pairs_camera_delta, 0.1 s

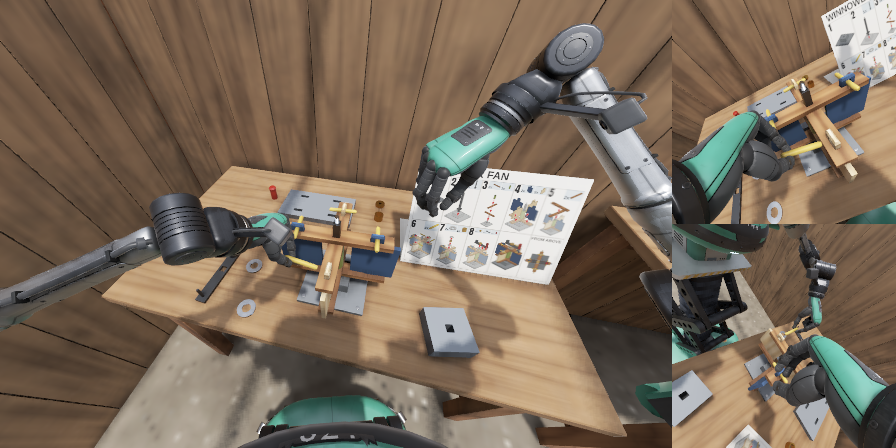R 176 -32 384, 0 69 73, -96 20 -20, 11, tips 15 34 124, 24 60 125, 7 60 125, -10 40 66, -21 39 60. L -94 65 450, 22 69 69, -19 72 -67, 0, tips 15 -35 124, 16 -55 126, 6 -45 63, -10 -43 56, -22 -42 50. Base. Head -3 41. Camera 592, 1 -69 -73

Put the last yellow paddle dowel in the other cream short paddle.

R: position x=+0 y=+0 z=+0 grip=+1 thumb thumb_x=+0 thumb_y=-1 thumb_z=+0 middle middle_x=+0 middle_y=+1 middle_z=+0 ring ring_x=+0 ring_y=+0 ring_z=+0 little little_x=+0 little_y=+0 little_z=+0 | L: position x=+5 y=+2 z=+1 rotation rx=-0.1 ry=+0.1 rz=-0.1 thumb thumb_x=+2 thumb_y=-9 thumb_z=-2 index index_x=+1 index_y=+10 index_z=-3 middle middle_x=+0 middle_y=+0 middle_z=+0 ring ring_x=+0 ring_y=+0 ring_z=+0 little little_x=+1 little_y=+1 little_z=+1 | base forward=+0 left=+0 turn_left=+0.0
